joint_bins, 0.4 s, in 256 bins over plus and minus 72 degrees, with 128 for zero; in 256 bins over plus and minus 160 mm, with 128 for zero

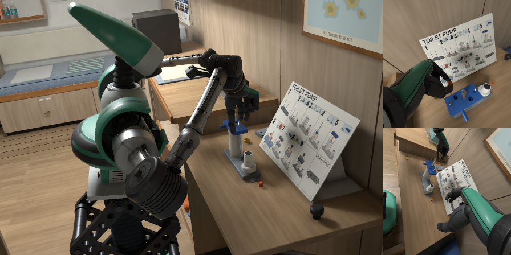R joints 118 88 -72 130 118 -80 -1, 350 -225 1123, 0 0 -100, 64 77 0, 68, tips 15 5 124, 24 88 125, 7 88 125, -10 40 66, -21 39 59. L joints 95 71 -75 125 79 -59 62, 483 134 1026, -4 -43 -90, -100 9 0, 2, tips 15 -33 124, 16 -56 126, 7 -45 62, -10 -42 56, -22 -42 51. Torso joints 221. Base. Camera 65 -1104 1550, 15 89 -42, 97 -21 -10

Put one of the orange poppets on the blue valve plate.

128 128 128 128 128 128 128 183 128 128 128 128 128 128 128 128 128 128 128 128 128 128 128 121 135 125 138 119 134 133 0 128 128 128 128 128 128 128 128 128 128 128 128 128 128 128 128 128 128 128
